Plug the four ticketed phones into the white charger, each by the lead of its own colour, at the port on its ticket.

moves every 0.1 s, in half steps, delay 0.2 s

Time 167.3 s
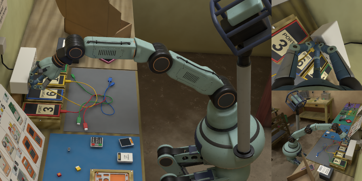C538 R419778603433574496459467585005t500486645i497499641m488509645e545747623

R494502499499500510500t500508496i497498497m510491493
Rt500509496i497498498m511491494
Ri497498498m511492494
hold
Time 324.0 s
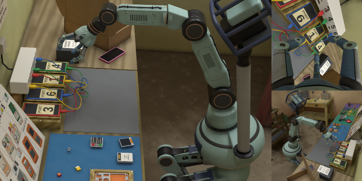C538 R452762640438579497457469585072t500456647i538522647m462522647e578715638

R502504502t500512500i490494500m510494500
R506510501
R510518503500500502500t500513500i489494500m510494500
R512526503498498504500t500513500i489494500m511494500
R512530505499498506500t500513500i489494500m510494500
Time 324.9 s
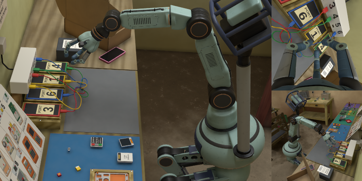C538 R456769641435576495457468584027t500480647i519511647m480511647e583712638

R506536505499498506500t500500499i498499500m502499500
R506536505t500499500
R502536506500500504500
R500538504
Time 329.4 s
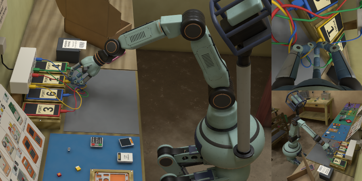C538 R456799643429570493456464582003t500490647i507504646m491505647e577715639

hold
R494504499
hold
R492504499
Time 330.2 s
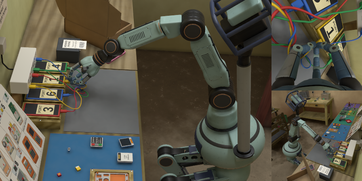C538 R456799643430571493456464582002t500490647i505504645m491504647e576715639

hold
R488504501
R486504501
R484504501
hold
R484504501
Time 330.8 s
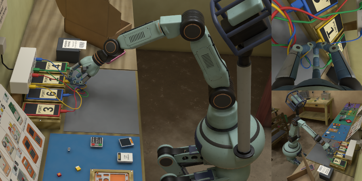C538 R455799643430571493456465582002t500489647i505503645m490503647e576716639

hold
hold
R488504501
R490504501i496498498
R494504501
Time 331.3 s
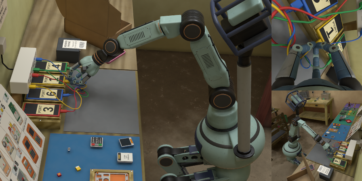C538 R455799643430571493455465582002t500489647i505503645m490502647e576716639

R498504500
R500504502
R500504502
hold
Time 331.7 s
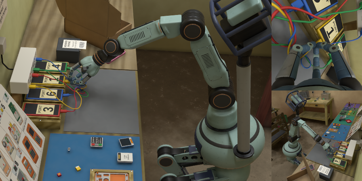C538 R456799643430571493456464582002t500489647i505503645m491503647e576715639

hold
R500502500
R502502502
R504502502
hold
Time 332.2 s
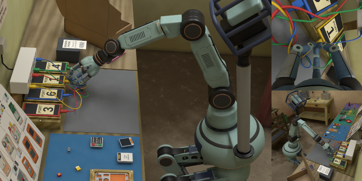C538 R456799643429571493456464582002t500490647i505504645m491504647e577715639

hold
hold
hold
R498500498
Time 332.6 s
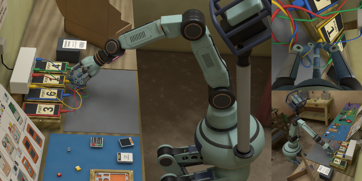C538 R456799643429571493456464582001t500491647i506504645m492505647e577715639

R496500498
R494502499
hold
hold
R500500500
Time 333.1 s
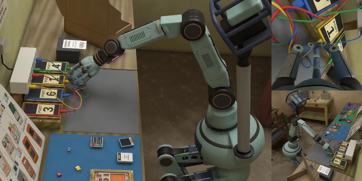C538 R456799643430571493456464582001t500491647i505503645m491505647e577715639

hold
R498502500
hold
R500500500
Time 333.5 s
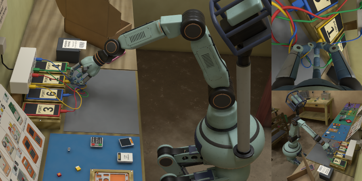C538 R456799643430571493456464582001t500491647i505504645m491505647e577715639

hold
hold
hold
Rt500506497m507496496
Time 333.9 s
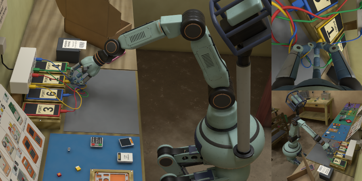C538 R456799643430571493456464582001t500491647i505503645m492505647e577715639

R498502500t500501498i500499499m503498497
Rt500494499i507504501m496502499
R498502500t500490500i511506502m492505500
Rt500491501i511506502m492505501
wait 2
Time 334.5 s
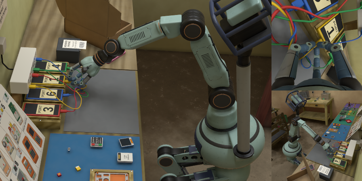C538 R456800643430571493456464582011t500485646i510506646m488507646e577715639

Rm499500500
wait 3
R502498500
R504498500
hold
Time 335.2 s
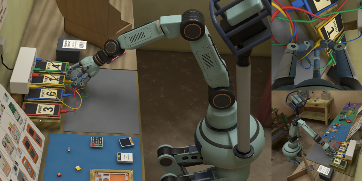C538 R456799643430571493456464582023t500480647i517510647m483510647e576715639

hold
hold
R502492500
R506482499500500498500t500495500i504503500m495503500
R511466493497502490500t500484500i514508500m486508500
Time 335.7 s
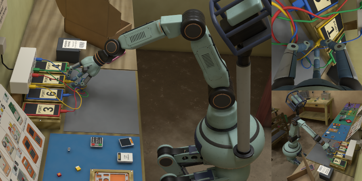C538 R456799643430571493456464582023t500480647i517510647m483510647e577715639

R517454487496504482500
R518452480495510468500
R520458476492516456500
R518472476494522448500
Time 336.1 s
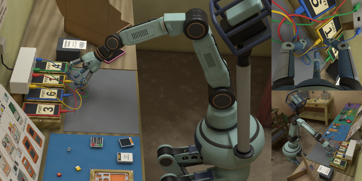C538 R459793641435575493455469583048t500467647i527516647m473515647e580713639

R516486473493526444500
R513498469493528444500
R511506463496526448500
R509512463498524454500
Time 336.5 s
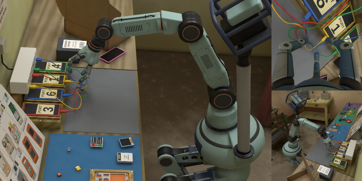C538 R464786636465594497461489591055t500464647i531518647m469518647e572718637

R507516463499520460500
R506514471500514472500
R502512480501508486500
R503506490499502494500
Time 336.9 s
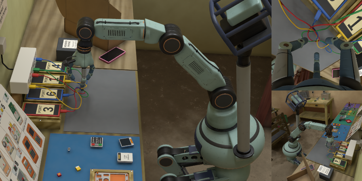C538 R467788629498600498477501597055t500464647i531518647m469518647e554733634

hold
hold
hold
R498506500
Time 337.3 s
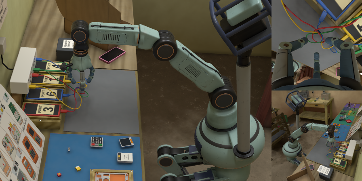C538 R467789626505600499481502598055t500464647i531518647m469518647e550738633

R498512500
R500520500
R502526498
R502528498
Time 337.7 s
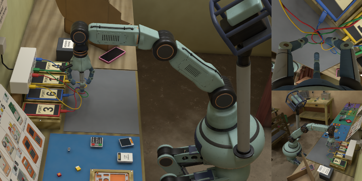C538 R467791626505600498481503598055t500464647i531518647m469518647e550738633

R504526498500502500500
R506518498
R506510496
R504504498
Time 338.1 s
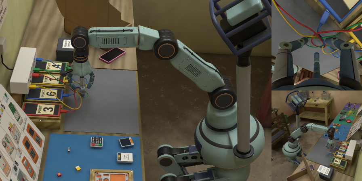C538 R468797626505600498481503598055t500464647i531518647m469518647e551737633

hold
R500500500
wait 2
R504500498
R506500496
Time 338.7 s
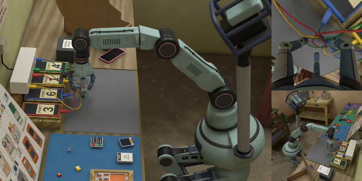C538 R469798625505600498481503598055t500464647i531518647m469518647e552736633

R507500493
R509500493
R509500493
R509500493
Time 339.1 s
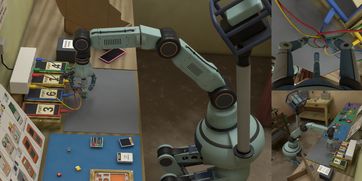C538 R470798624505600498481503598056t500464647i531518647m469518647e553735633

R507500493
R510500495
R510500495
R507500493
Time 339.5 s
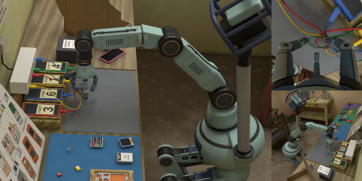C538 R472798623505600498481502598056t500464647i531518647m469518647e555733632

hold
R502500498
hold
hold
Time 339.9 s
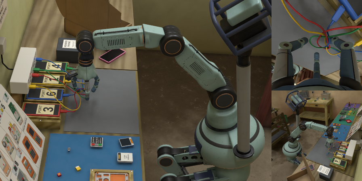C538 R473798622505600498481502598056t500464647i532518647m469518647e556731632

Ri499499500
R502500498
R504502496
R505502494
R507500493i498499500
R509500493i498499499
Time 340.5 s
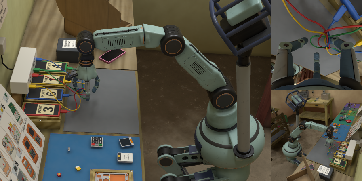C538 R474798621505600498481503598056t500464647i532518647m469518647e557731632

R509500491
R507500491
R507502493
R507502493i497498500
